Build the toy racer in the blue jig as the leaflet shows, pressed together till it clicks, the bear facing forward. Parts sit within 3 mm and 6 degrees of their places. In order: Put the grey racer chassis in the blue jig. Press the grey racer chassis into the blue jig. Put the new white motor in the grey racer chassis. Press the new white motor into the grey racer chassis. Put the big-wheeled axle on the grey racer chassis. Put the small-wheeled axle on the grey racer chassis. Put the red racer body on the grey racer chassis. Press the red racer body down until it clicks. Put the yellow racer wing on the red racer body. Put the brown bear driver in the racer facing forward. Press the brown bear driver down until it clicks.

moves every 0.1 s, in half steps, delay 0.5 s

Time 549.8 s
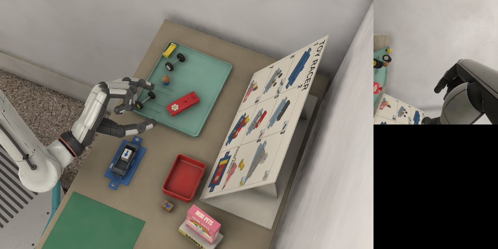C561 R490790428597522510501454589042t522523676i521610678m509562605r486557593l470556584e390691411

R521510587484526512500
R524514590487526515500
R525522597489528521500
R528532603495530527500
R529552601503528533500
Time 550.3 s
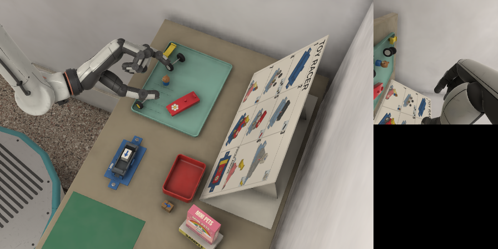C561 R495790448593527475533469589042t522523676i521610678m509562605r486557593l470556584e384683435

R527566593509524533500
R519578570508516529500
R510580543506508521500
R504572519502502514500
R501554507500500508500
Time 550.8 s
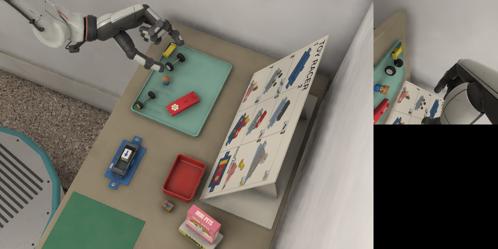C561 R501798472576540448561487579042t522523676i521610678m509562605r486557593l470556584e384686455

R500528503
hold
hold
hold
hold
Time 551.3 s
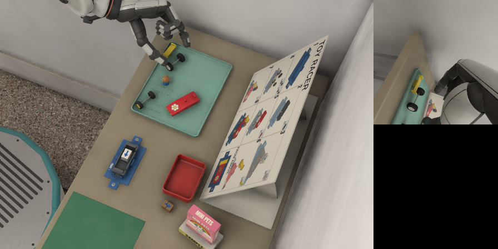C561 R504819484559556441571499570042t522523676i521610678m509562605r486557593l470556584e393696465

hold
R500498497
hold
hold
R499500499
R499506499
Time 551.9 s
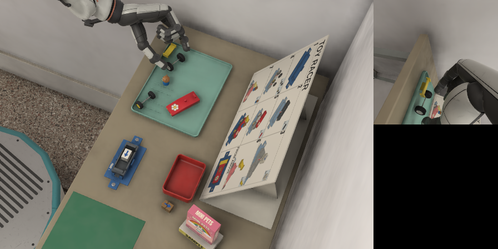C561 R504821485558556441571500570042t522523676i521610678m509562605r486557593l470556584e394697465

R500514497
R501518499
R500518500
R497516500
R497510500
R499504499
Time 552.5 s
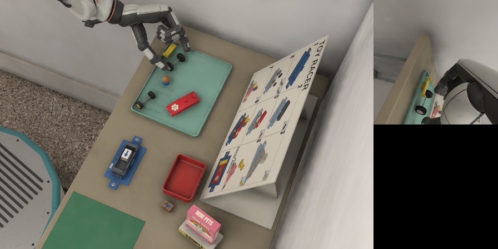C561 R504823484558556441571500570042t522523676i521610678m509562605r486557593l470556584e395698465

hold
hold
hold
Rt500506500i500494500
Rt500511500i500489500
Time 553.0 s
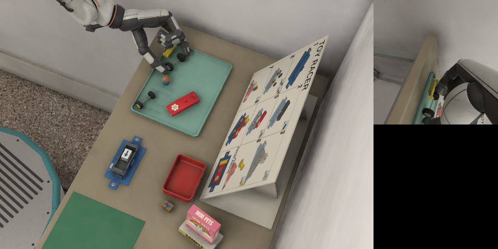C561 R504827484558556441571500570042t522523676i521610678m509562605r486557593l470556584e397700466

Rt500503500i501498500m500500499l500500499
Rt500503500i501498500m500500497r500501498l500500498
Rt500503500i500497499m500500496r500501497l500501497
Rr499501497
R497488497500502500500m500500498r499501498l501500498
R497470497i500498500r500500498
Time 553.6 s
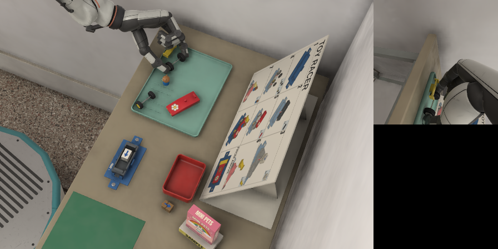C561 R504827484558556441571500570032t522530676i521604678m509562605r486557593l470556584e397700466

R493452487500506500500
R488442470500514500500
R483446453500524500500
R478458438499532501500
R474470431497536500500
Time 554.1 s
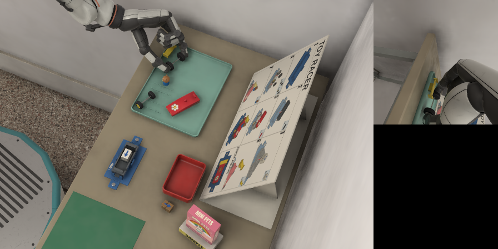C561 R504824484558556441572500570031t522530677i521603678m509562600r486558589l470556581e396699466

R474476428497538500500
R475482427497538500500
R475488427497538500500
R474492428499538501500
R474492428499538501500
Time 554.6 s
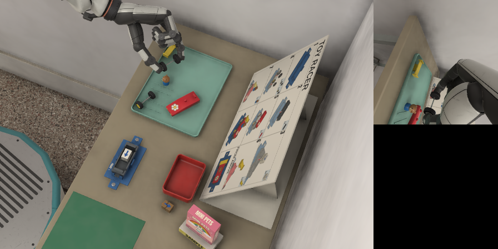C561 R499812470543557430585500552031t522531677i521603678m509562600r486557589l470556580e389691461

R474494426497538500500
R476498424497536500500
R477502426497536500500
R476504424497538500500
R474506426497538500500
